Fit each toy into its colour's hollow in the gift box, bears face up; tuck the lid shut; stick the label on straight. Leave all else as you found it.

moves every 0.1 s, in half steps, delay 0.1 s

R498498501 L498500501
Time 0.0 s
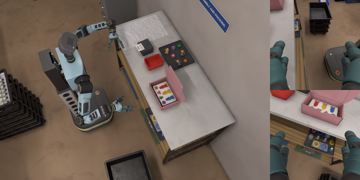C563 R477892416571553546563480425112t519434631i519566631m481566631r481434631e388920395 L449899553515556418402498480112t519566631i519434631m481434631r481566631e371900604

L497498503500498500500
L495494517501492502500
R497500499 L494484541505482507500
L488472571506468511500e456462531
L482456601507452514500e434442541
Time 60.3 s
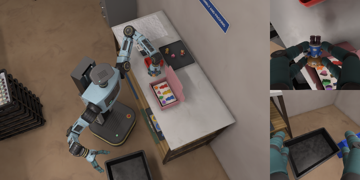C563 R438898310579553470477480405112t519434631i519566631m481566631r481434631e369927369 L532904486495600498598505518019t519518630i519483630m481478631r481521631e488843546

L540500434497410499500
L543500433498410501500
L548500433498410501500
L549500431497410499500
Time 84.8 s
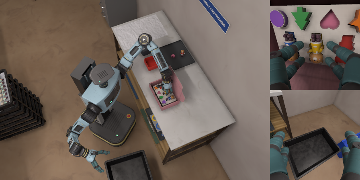C563 R438898309579553470477480405112t519434631i519566631m481566631r481434631e369927369 L557918454509598483462519591044t519531631i519471631m481471631r481529631e513832520

L487434518500504500500t500501500
L473416536502510499500t500498500
L452422567501530497500
L435444590503552497500t500498500
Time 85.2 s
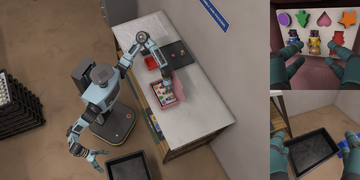C563 R438898309579553470477480405112t519434631i519566631m481566631r481434631e369927369 L554906459509598483467519592044t519531631i519471631m481471631r481529631e506832528

L427470604502572495500
L425490602502582495500e413566594
L430500598502588495500e407548571
L440502597502590495500
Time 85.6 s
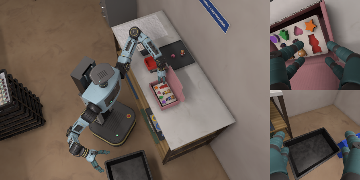C563 R438898310579553470477480405112t519434631i519566631m481566631r481434631e369927369 L543903476505598480509520598043t519530631i519471631m481471631r481529631e491842545

L453502596502590495500
L470504598500590496500
L485506597499588496500
L502508597498588494500
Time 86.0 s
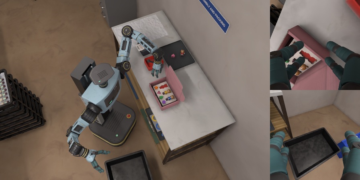C563 R438898310579553470477480405112t519434631i519566631m481566631r481434631e369927369 L537903491497598479557519580043t519530631i519471631m481471631r481529631e478846550

L516508594498588494500
L527508590496590495500
L538508586497590497500
L546508583497590497500
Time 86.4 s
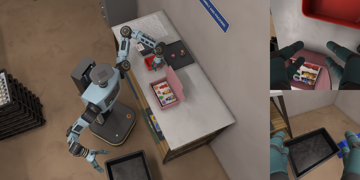C563 R438898310579553470477480405112t519434631i519566631m481566631r481434631e369927369 L540904506490597479589519542043t519530631i519471631m481471631r481529631e478850552

L553510579497588497500
L560510576495588498500
L566510574496588500500
L570510574496588500500
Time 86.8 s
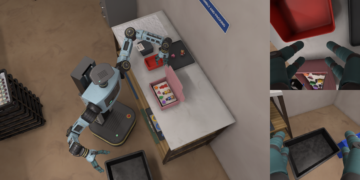C563 R438898310579553470477480405112t519434631i519566631m481566631r481434631e369927369 L550905519481597483598518493043t519530631i519471631m481471631r481529631e488856552

L575512577496588500500
L575512577496586500500
L562510563496568501500
L542508544498546501500
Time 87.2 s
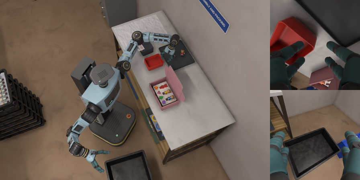C563 R438898310579553470477480405112t519434631i519566631m481566631r481434631e369927369 L562907531474596490584517448043t519530631i519471631m481471631r481529631e501866548

Re502500499 L529506532500530500500e536522482
Re502500499 L522504526502524499500e526504484
L519506527503522501500e522490483
L520506527501522502500e523480483
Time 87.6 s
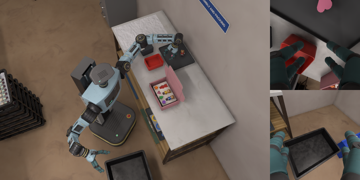C563 R438898310579553470477480405112t519434631i519566631m481566631r481434631e369927369 L566908537472596494574518435043t519530631i519471631m481471631r481529631e507868545

L522506524498522501500e518460480
L525508523498522501500e524450474
L536520534498528501500
L546532543500532500500
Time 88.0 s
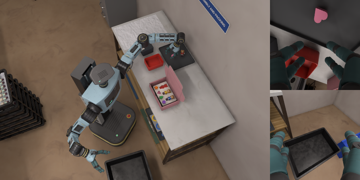C563 R438898310579553470477480405112t519434631i519566631m481566631r481434631e369927369 L571910541470595497565518426043t519530631i519471631m481471631r481529631e511861541

L542544538500526500500
L528546524
L511534513
hold
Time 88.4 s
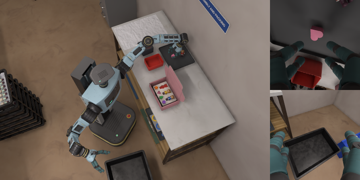C563 R438898310579553470477480405112t519434631i519566631m481566631r481434631e369927369 L576917546469595500556518419043t519530631i519471631m481471631r481529631e518859533

hold
hold
hold
L497512499
L497526499
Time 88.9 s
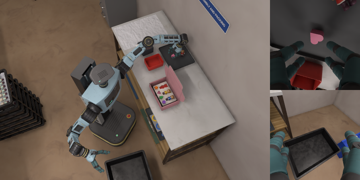C563 R438898310579553470477480405112t519434631i519566631m481566631r481434631e369927369 L576918546470595500556518419043t519530631i519471631m481471631r481529631e518859534

L497536499499500498500
L498538501
L496526501
hold
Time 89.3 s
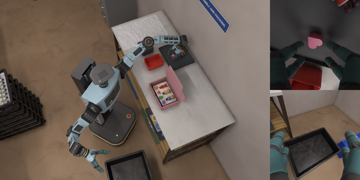C563 R438898310579553470477480405112t519434631i519566631m481566631r481434631e369927369 L576923546470596500556517419043t519530631i519471631m481471631r481529631e518861534

hold
hold
Lt500494500i500505500m500505500r500495500
hold
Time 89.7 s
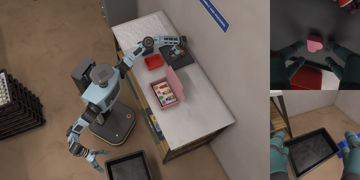C563 R438898310579553470477480405112t519434631i519566631m481566631r481434631e369927369 L576925546471596500556517419041t519529632i519471631m481471631r481529631e517861534

Lt500494499i500505500r500495500
Lt500494499i500505500m500505500r500495500
Lt500496500i500505500m500504500r500495500
Lt500499500i500501500m500501500r500499500
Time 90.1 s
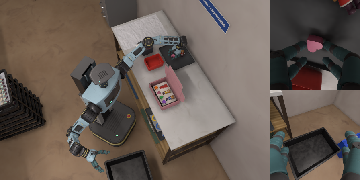C563 R438898310579553470477480405112t519434631i519566631m481566631r481434631e369927369 L576925546471596500556517419028t519521631i519477631m481477631r481523631e517861534

Lt500497499i500507498m500506499r500494498
Lt500492497i500513496m500512496r500488496
L499496498t500488496i500518494m500517494r500483494
L497482499
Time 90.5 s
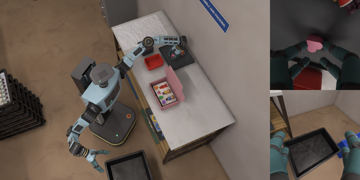C563 R438898310579553470477480405112t519434631i519566631m481566631r481434631e369927369 L576924546471596500556517419024t519520630i519480631m481487628r481513628e518861534

L496464495t500489497m500508498
L484436487500494500500t500491498i500513496m500500501r500500501
L474420476500486500500t500494499i500510498m500495503r500505503
L465430470500482500500t500496499i500507498m500493503r500507503e461508538
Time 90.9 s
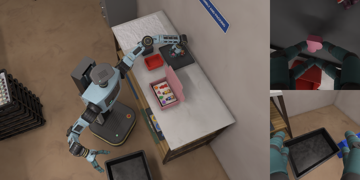C563 R438898310579553470477480405112t519434631i519566631m481566631r481434631e369927369 L575916545471596499558517420024t519520631i519479631m481492627r481508627e515859537

L463452469500480500500i500505499m500492503r500507503e463530539
L465472468501480502500t500498500i500504499m500493502r500507502
L467482469501478502500i500503499m500494501e472550528
L468482465501480502500t500499500r500504501e474536522
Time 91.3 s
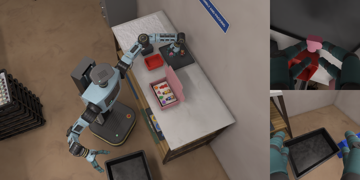C563 R438898310579553470477480405112t519434631i519566631m481566631r481434631e369927369 L569910540472596496567517428026t519521631i519479631m481484630r481516630e509865543

L463482458500476500500i500502500m500496501r500504501
L444482440500460500500
L420484423500440500500
L402486415498424501500i500503499
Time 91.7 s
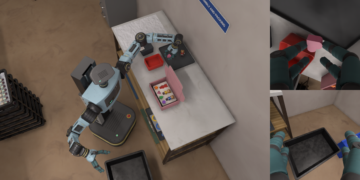C563 R438898310579553470477480405112t519434631i519566631m481566631r481434631e369927369 L562907530473596492580517443027t519521631i519478632m481480631r481519631e501859547

L398488410496416501500
L404488408496414501500
L412488407496412501500t500498499m500501500r500499500
L420488404496412501500t500497499i500504499
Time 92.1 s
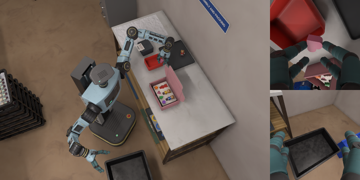C563 R438898310579553470477480405112t519434631i519566631m481566631r481434631e369927369 L546906515481596480598517486026t519521631i519478631m481480631r481519631e484846549

L428486399496414501500m500502499r500498499
L440488394496414501500t500496499i500506499m500503499r500497499e434462488
L454488387498414501500e454478491
L469490381498414501500e483486494
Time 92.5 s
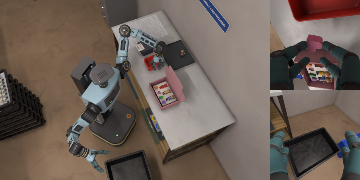C563 R438898310579553470477480405112t519434631i519566631m481566631r481434631e369927369 L536904498493596473593517534026t519520631i519479631m481482630r481517630e472839547

L488492374498416501500i500505499e515492494
L508494371497416499500t500497499i500504499m500499500r500501500e548478480
L526496369497418499500t500498500i500503499
L541498370497424499500m500498501r500502501
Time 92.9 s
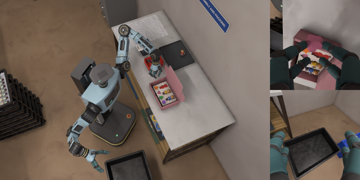C563 R438898310579553470477480405112t519434631i519566631m481566631r481434631e369927369 L536903478506596474566516573026t519520631i519478631m481482630r481517630e478835544

L546502372496432500500e603450428
L546508383496444500500i500503499e600460425
L538516401496458500500t500498499i500502499m500499500r500501500e589478435
L527526428496474500500m500499500r500501500e572494452
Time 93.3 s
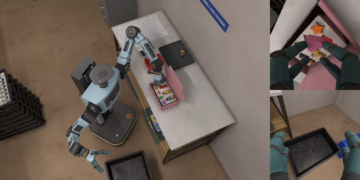C563 R438898309579553470477480405112t519434631i519566631m481566631r481434631e369927369 L543904459515596478537516592026t519520631i519478631m481481631r481518631e494827531

L517530453495486498500e550502469
L508522476
L502510489497498499500t500497499i500506499m500503499r500497499
L499502496t500495499i500509498m500505499r500495499
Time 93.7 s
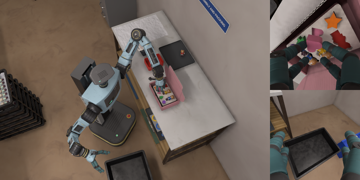C563 R438898309579553470477480405112t519434631i519566631m481566631r481434631e369927369 L545908453517596477531517594026t519520631i519478631m481480631r481519631e500827527

hold
Li500507498m500503499r500497499
Lt500497499i500504499m500499500r500501500
L500508500499502498500t500498499m500497500r500503500
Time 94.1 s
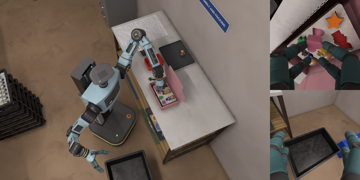C563 R438898309579553470477480405112t519434631i519566631m481566631r481434631e369927369 L545908453517596477531517594025t519520631i519479631m481485630r481515630e500827527

L502518499499504498500i500503500m500496501r500504501
L503530501501506497500t500498500
L503538501501506497500t500497499i500505499m500501500r500499500
L501538502t500495499i500507498m500503499r500497499
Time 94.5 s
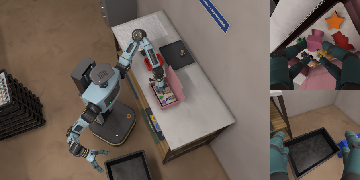C563 R438898309579553470477480405112t519434631i519566631m481566631r481434631e369927369 L546912453517596477533516593026t519520631i519478632m481481630r481518630e502827526

L500532500t500496499i500506498m500502499r500498499
L498520501i500505499m500501500
Lt500498500i500504499m500498501r500502501
Li500503499
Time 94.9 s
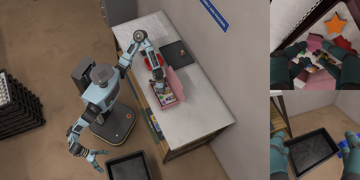C563 R438898309579553470477480405112t519434631i519566631m481566631r481434631e369927369 L546916453517596477534516593026t519520631i519478631m481483630r481516630e504827524

Lm500497501r500503501
Lt500498499i500502499
hold
hold
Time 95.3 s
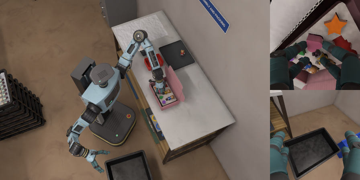C563 R438898309579553470477480405112t519434631i519566631m481566631r481434631e369927369 L546917453517596477534516593026t519520631i519478631m481481631r481519630e504827524

L498504501502500499500i500503499
L498506501t500497499i500507498m500503499r500497499
L498510501t500495499i500508498m500505499r500495499
L500508500499500498500i500508498m500505498
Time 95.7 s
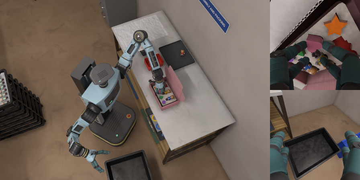C563 R438898309579553470477480405112t519434631i519566631m481566631r481434631e369927369 L546917453518596478534515593025t519520631i519479631m481482630r481517630e504827523

Lm500503499
Lt500497499i500506499m500499500r500501500
Lt500498500i500504500m500497501r500503501
hold
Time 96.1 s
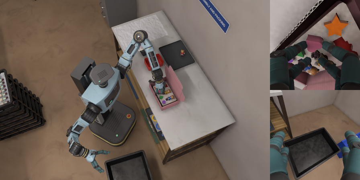C563 R438898309579553470477480405112t519434631i519566631m481566631r481434631e369927369 L546918453518596478534515593026t518520631i519478631m481484630r481515630e504827523

Lt500499500i500503499m500497501r500503501
hold
Lm500498500r500502500
Lm500498500r500502500
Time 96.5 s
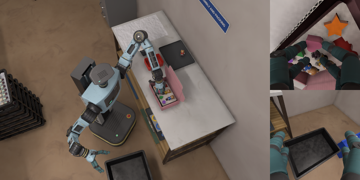C563 R438898309579553470477480405112t519434631i519566631m481566631r481434631e369927369 L546918453518596478534515593026t518520631i519478631m481481631r481518631e504827523

hold
Li500505499m500501500r500499500
Lt500497499i500508498m500504499r500496499
Lt500496499i500509498m500505499r500495499
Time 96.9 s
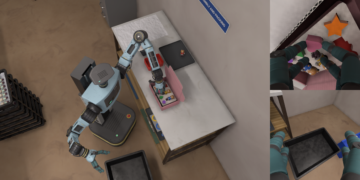C563 R438898309579553470477480405112t519434631i519566631m481566631r481434631e369927369 L546918452518596478534515593026t518520631i519478631m481481630r481518631e504827523

Li500508498
Lt500497500i500506499m500501500r500499500
Lt500498500i500504499
Lt500499500i500501500m500499500r500501500
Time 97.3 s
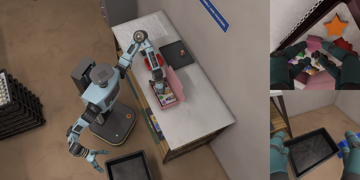C563 R438898309579553470477480405112t519434631i519566631m481566631r481434631e369927369 L546918453518596478534515593026t518520631i519478631m481484630r481515630e504827523

Lt500502500i500498500m500497500r500503500
Lt500504500i500496500m500495500r500505500
Lt500508500i500493499m500491500r500510500
Lt500510501m500491501r500510501
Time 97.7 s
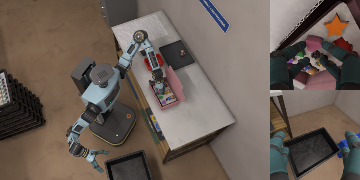C563 R438898309579553470477480405112t519434631i519566631m481566631r481434631e369927369 L546918452518596478534515593031t518521630i519474631m481480630r481520630e504827523

L499502503t500511501i500497500m500493501
Lt500510501
Li500501500r500503500
Lt500508501m500498500
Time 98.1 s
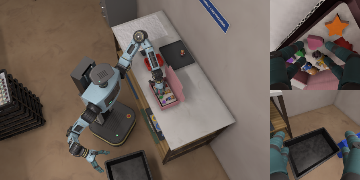C563 R438898309579553470477480405112t519434631i519566631m481566631r481434631e369927369 L545918452518596478534515593040t518528630i519471631m481473631r481527631e504827523

Lr500501500
hold
hold
hold
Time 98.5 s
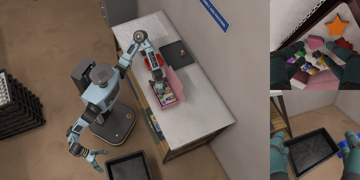C563 R438898309579553470477480405112t519434631i519566631m481566631r481434631e369927369 L545918452518596478534515593041t518529630i519472631m481472631r481528631e504827523

Lt501507501
L501498504t501508501i500499500m500499500r500501500
L500482504
L497456510t500507501
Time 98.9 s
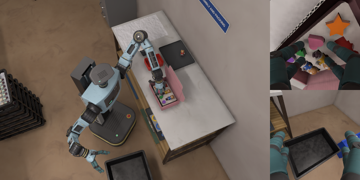C563 R438898309579553470477480405112t519434631i519566631m481566631r481434631e369927369 L546917452518596478534515593047t519534631i519471631m481471631r481528631e504827523

L493424522500502500500t500500501
L484404542501506504500t500495500
L471406571503514509500t500494499
L457422597508524516500t500495499
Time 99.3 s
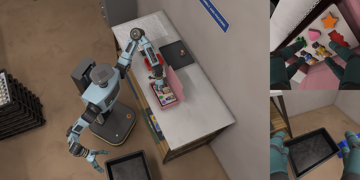C563 R438898309579553470477480405112t519434631i519566631m481566631r481434631e369927369 L544904458516596478536515592045t519532631i519471631m481471631r481529631e495829533

L449444617510532522500
L450462625513538525500
L459472632517544528500
L478480636521548528500
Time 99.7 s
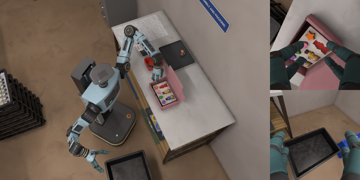C563 R438898310579553470477480405112t519434631i519566631m481566631r481434631e369927369 L536896478501598482552515584042t519529631i519471631m481471631r481529631e484837544

L502486638524552530500
L527494635526552529500
L552504630530554529500
L571512623533556526500e573496473
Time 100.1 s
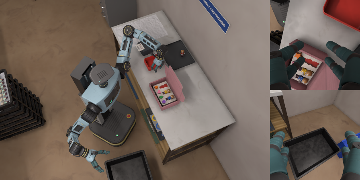C563 R438898310579553470477480405112t519434631i519566631m481566631r481434631e369927369 L539894501482598497572515567042t519529631i519471631m481471631r481529631e486840545

L587518613537558525500e582474450
L594520604538560522500e586470438
L601522595539560520500e589482435
L604524591540560515500
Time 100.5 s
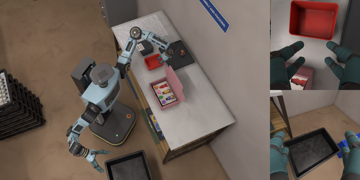C563 R438898310579553470477480405112t519434631i519566631m481566631r481434631e369927369 L553897519472593524589516543042t519529631i519471631m481471631r481529631e500837537

L607526593540558511500
L605526593540558509500
L605524593540556504500
L604524591539554503500
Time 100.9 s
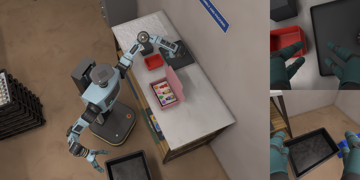C563 R438898310579553470477480405112t519434631i519566631m481566631r481434631e369927369 L571901535478583551597516517042t519529631i519471631m481471631r481529631e512839528

L604522591536552499500
L605524593533548498500
L603526594530544495500
L599532589528540494500
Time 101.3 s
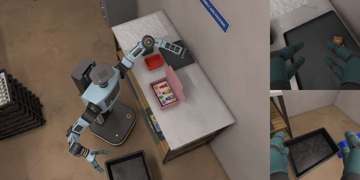C563 R438898310579553470477480405112t519434631i519566631m481566631r481434631e369927369 L589905550494572569599515493042t519529631i519471631m481471631r481529631e520843522

L584542578521532494500
L567550560516524496500
L542554540
L523548521506508498500
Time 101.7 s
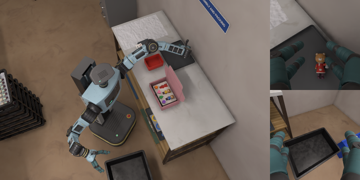C563 R438898310579553470477480405112t519434631i519566631m481566631r481434631e369927369 L602913561505565576597515481042t519529631i519471631m481471631r481529631e526852518

L510530509
hold
hold
hold
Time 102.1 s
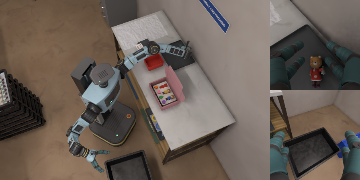C563 R438898310579553470477480405112t519434631i519566631m481566631r481434631e369927369 L603917562507564577597515479042t519529631i519471631m481471631r481529631e528855517

L498512501499500498500
L496526501
L496536501499498498500
L496536500
L496526500
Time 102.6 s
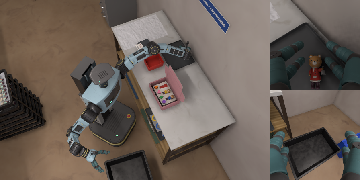C563 R438898310579553470477480405112t519434631i519566631m481566631r481434631e369927369 L603921563507564577597514480042t519529631i519471631m481471631r481529631e529857517

L497512499500498500500
hold
L498500501
hold
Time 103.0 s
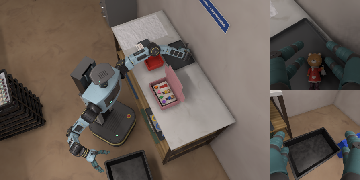C563 R438898310579553470477480405112t519434631i519566631m481566631r481434631e369927369 L603923562506564577597514481042t519529631i519471631m481471631r481529631e529858516

hold
Lt500495500i500505500m500504500r500496500
hold
Lt500495500i500505500m500504500
Lt500495500i500505500m500504500r500496500
Lt500495500i500505500m500504500r500496500
